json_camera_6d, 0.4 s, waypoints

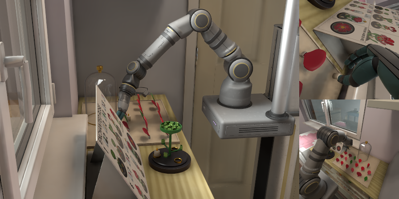R -131 85 1460, -46 82 34, -3 37 -93, 28, tips 13 19 105, 18 59 105, 4 60 105. Base. Camera 711, 1 -93 -37
{"arm": {"position": [-0.131, 0.085, 1.460], "rotation": [0.885, 0.442, 0.148, -0.030, 0.371, -0.928], "gripper": 0.028, "thumb": [0.013, 0.019, 0.105], "index": [0.018, 0.059, 0.105], "middle": [0.004, 0.060, 0.105]}, "base": [0.000, 0.000, 0.000]}

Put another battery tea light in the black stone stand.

{"arm": {"position": [-0.181, 0.126, 1.452], "rotation": [0.899, 0.420, 0.123, -0.046, 0.370, -0.928], "gripper": 0.028, "thumb": [0.012, 0.019, 0.105], "index": [0.018, 0.059, 0.105], "middle": [0.004, 0.060, 0.105]}, "base": [0.000, 0.000, 0.000]}
